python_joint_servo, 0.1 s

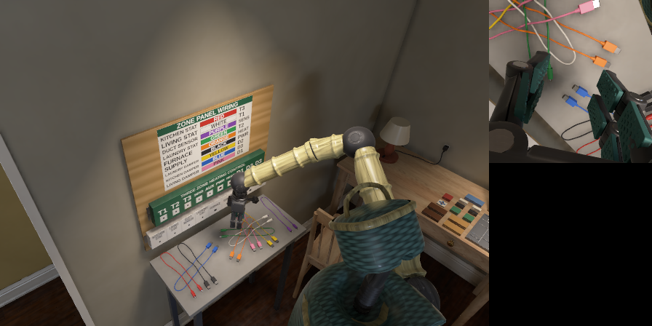R joints 120 10 50 98 -60 -55 7, 714 86 178, 1 2 -100, -87 49 0, 54. Torso joints 677. Camera -235 454 1332, 72 -29 -63, -34 -94 5
arm.servo_j([2.096, 0.178, 0.868, 1.718, -1.045, -0.952, 0.129])
arm.gripper.move(0.054)
torso.move(0.677)

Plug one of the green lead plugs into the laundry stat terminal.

arm.servo_j([2.009, 0.161, 0.854, 1.674, -1.115, -0.917, -0.003])
torso.move(0.675)
